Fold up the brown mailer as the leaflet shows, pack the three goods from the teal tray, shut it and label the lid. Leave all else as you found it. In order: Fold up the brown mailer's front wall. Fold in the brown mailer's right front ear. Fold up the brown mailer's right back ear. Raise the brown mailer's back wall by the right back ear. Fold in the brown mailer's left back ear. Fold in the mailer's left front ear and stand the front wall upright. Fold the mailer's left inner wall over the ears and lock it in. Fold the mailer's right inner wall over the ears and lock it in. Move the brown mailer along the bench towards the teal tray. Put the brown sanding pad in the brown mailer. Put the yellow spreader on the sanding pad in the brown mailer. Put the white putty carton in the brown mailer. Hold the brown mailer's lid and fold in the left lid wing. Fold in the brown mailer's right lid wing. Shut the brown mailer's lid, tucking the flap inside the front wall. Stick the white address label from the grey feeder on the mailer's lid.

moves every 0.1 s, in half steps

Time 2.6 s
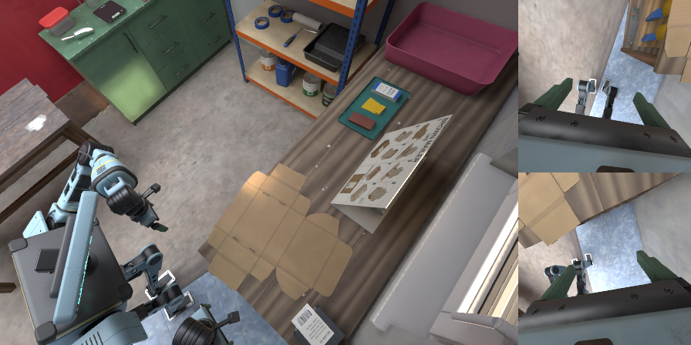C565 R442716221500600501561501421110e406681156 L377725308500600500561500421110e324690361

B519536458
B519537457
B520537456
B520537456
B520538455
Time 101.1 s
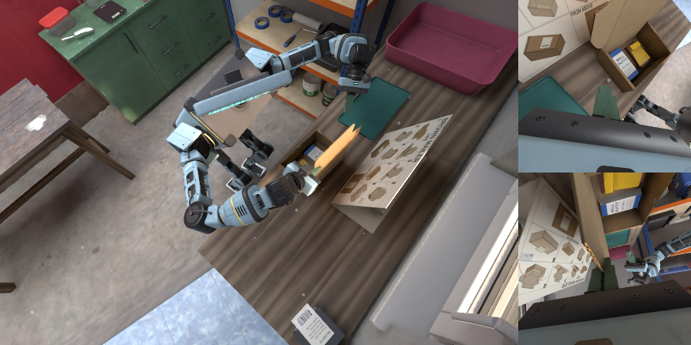C565 R528703344561555558431500572002e426707302 L564719410480577439402485514000e558717508

R519500525502488500500
R519500523502490500500e528494511
R515500519500492498500 Le500496500
R509500514500494498500
R504500508
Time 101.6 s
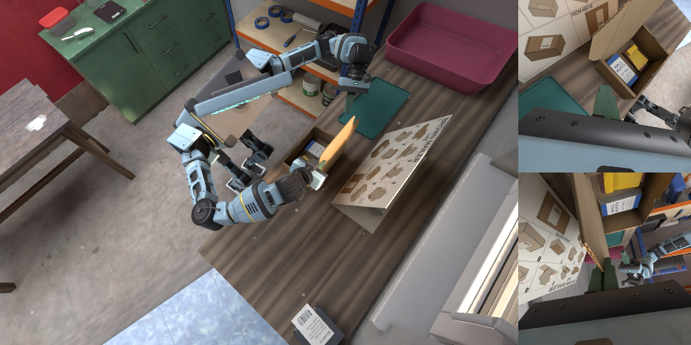C565 R533703350555554563424501565002e433707305 L564719410480577439402486514000e558716508

hold
hold
hold
L518494493494510500500
L535490483488522500500
L541490478484526499500
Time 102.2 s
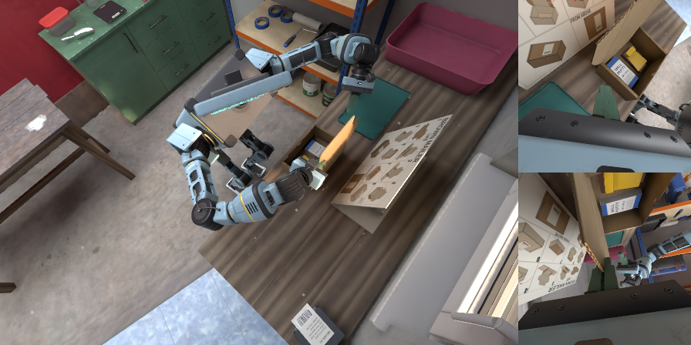C565 R533703350555554563424501565002e433707305 L567718408475574438404486523000e559717505

L539492475484524499500
L537492473484524499500
L537492471484524499500
L535494467484524499500
L529496465486524499500
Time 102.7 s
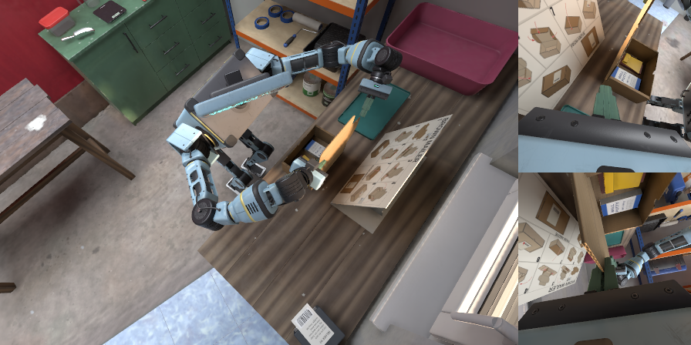C565 R533703350555554563424500565002e433707305 L578715400459564435412491547000e562719492

L516496461486524501500
L502496458484524499500e500494442
L482500459486522499500
L469498463488518500500
L479500477492510500500
